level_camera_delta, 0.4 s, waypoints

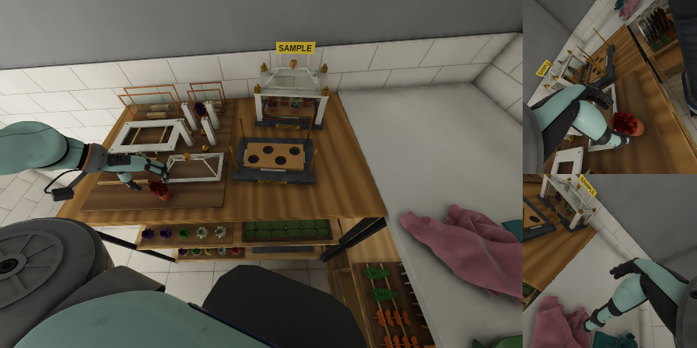R 400 205 146, 0 100 0, 14 0 99, 81, tips 13 -10 103, 18 89 104, 3 90 105. L -316 395 248, 0 100 0, -91 0 -42, 57, tips 13 -4 105, 20 -74 105, 5 -75 105. Base. Head 20 47. Camera 492, -5 83 55, 100 6 0

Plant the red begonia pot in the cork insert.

R500500501500500500500t500500500i500500500 L499547500500500500483t500490500i500511500m500510500 B500500500 E499500
